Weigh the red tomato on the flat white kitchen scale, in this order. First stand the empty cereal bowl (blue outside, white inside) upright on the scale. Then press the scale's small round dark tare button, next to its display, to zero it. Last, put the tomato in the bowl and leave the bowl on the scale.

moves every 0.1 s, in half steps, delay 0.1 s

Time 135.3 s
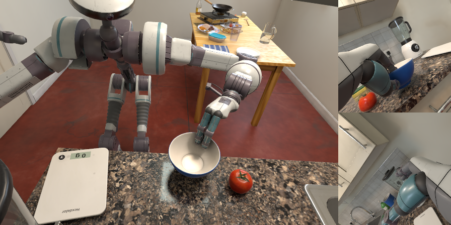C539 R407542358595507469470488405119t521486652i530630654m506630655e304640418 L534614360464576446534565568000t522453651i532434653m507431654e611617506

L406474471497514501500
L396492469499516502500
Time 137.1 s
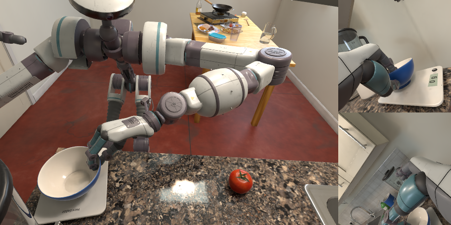C539 R407543357595507469470488405119t521486652i530630654m506630655e304640418 L458614337447577463557564551000t522453651i532434653m506431654e602579425

hold
hold
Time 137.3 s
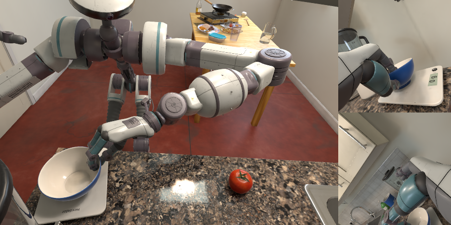C539 R407543358595507469470488405119t521486652i530630654m506630655e304640418 L458614336447576463557565551000t522453651i532434653m506431654e602580425

hold
hold
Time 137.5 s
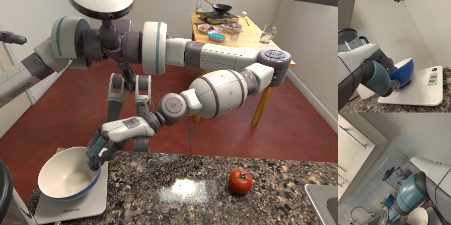C539 R407543357595507469470488405119t521486652i530630654m506630655e304640418 L459614336447576462557565550000t522453651i532434653m506431654e602581425

hold
L498502499
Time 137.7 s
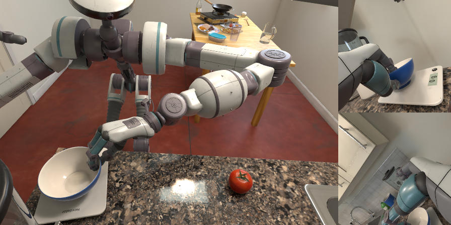C539 R407543358595507469470488405119t521486652i530630654m506630655e304640418 L459614337447576462557565550000t522453651i532434653m506431654e603581425

L497506501
L496510500
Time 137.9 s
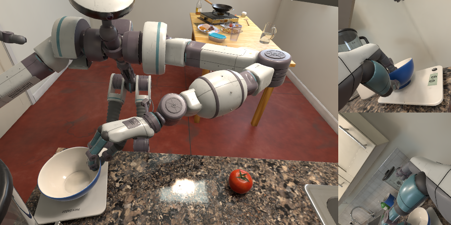C539 R407543358595507469470488405119t521486652i530630654m506630655e304640418 L458614336447576462557565550000t522453651i532434653m506431654e602581425

L495508502
L496510500
